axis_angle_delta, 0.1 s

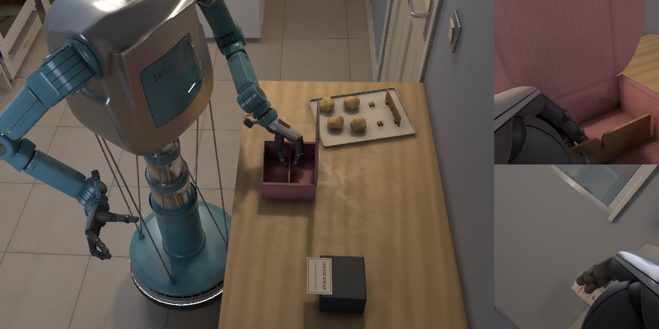R 223 -376 137, 98 12 15, 11 -99 8, 96, tips 15 -12 123, 21 106 124, 4 106 125. L 408 129 35, 31 -41 -86, -87 -48 -8, 5, tips 15 -36 125, 21 -57 125, 4 -56 125. Base. Camera 987 -801 1309, -41 51 -76, 82 57 -5

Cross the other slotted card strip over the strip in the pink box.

left position: 0.0 0.0 0.0; gripper: 1.5; thumb: 0.0 0.5 0.0; index: 0.0 -0.5 0.0; middle: 0.0 -0.5 0.0
base: 0.0 0.0 0.0
